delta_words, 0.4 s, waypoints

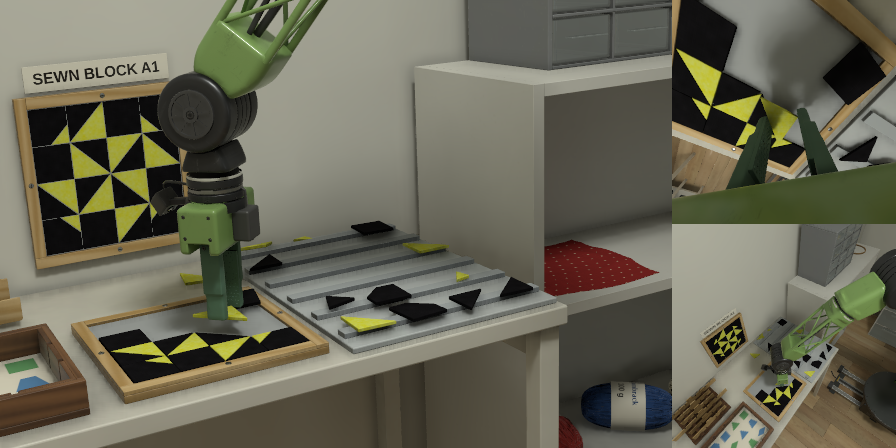R -151 408 1113, 0 100 0, 31 0 95, 34. Base. Camera 442, -1 27 96, 100 5 0

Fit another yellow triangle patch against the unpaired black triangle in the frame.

R down 5 tipaway 0 close 5 B500500500
